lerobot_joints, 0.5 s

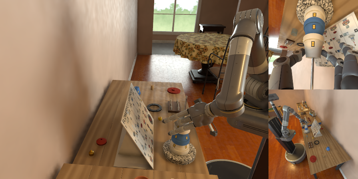R joints -47 25 39 116 -88 94 24, 319 382 209, 66 -29 -69, 41 91 0, 49, tips 0 -38 176, 30 94 176, 0 35 178, -30 99 175. Torso joints 645. Base. Camera 72 1185 759, 50 -75 -43, -83 -56 1
{"j1.pos": -47.3, "j2.pos": 25.0, "j3.pos": 39.1, "j4.pos": 116.5, "j5.pos": -87.9, "j6.pos": 93.7, "j7.pos": 24.2, "grip.pos": 32, "thumb_x.pos": 0.0, "thumb_y.pos": -37.5, "thumb_z.pos": 175.9, "index_x.pos": 30.3, "index_y.pos": 94.3, "index_z.pos": 176.2, "middle_x.pos": 0.0, "middle_y.pos": 35.0, "middle_z.pos": 177.9, "ring_x.pos": -30.3, "ring_y.pos": 99.5, "ring_z.pos": 174.7, "t1.pos": 645.2, "forward.pos": 0.0, "left.pos": 0.0, "turn_left.pos": 0.0}

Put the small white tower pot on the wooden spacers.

{"j1.pos": -47.4, "j2.pos": 25.6, "j3.pos": 39.0, "j4.pos": 116.7, "j5.pos": -88.2, "j6.pos": 93.1, "j7.pos": 25.2, "grip.pos": 32, "thumb_x.pos": 0.0, "thumb_y.pos": -39.1, "thumb_z.pos": 175.9, "index_x.pos": 30.3, "index_y.pos": 94.9, "index_z.pos": 176.2, "middle_x.pos": 0.0, "middle_y.pos": 35.1, "middle_z.pos": 177.9, "ring_x.pos": -30.3, "ring_y.pos": 99.1, "ring_z.pos": 174.9, "t1.pos": 645.3, "forward.pos": 0.0, "left.pos": 0.0, "turn_left.pos": 0.0}
